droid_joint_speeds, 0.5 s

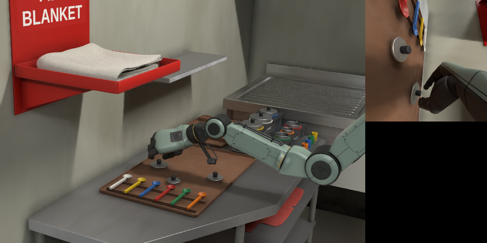R joints -63 32 74 1 -43 -60, 462 702 45, 71 29 -64, -29 95 10, 14, tips 19 33 149, 21 80 150, 8 52 90, -13 48 79. Torso joints 545. Base. Camera -1286 713 716, 95 -5 -30, -3 -100 5

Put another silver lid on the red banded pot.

[0.00, -0.01, -0.04, 0.00, 0.06, 0.00, 0.92, -0.001, 0.009, 0.000, -0.001, -0.008, 0.000, 0.000, 0.000, 0.000, 0.000, 0.000, 0.000, 0.000, 0.000, 0.000, 0.000]
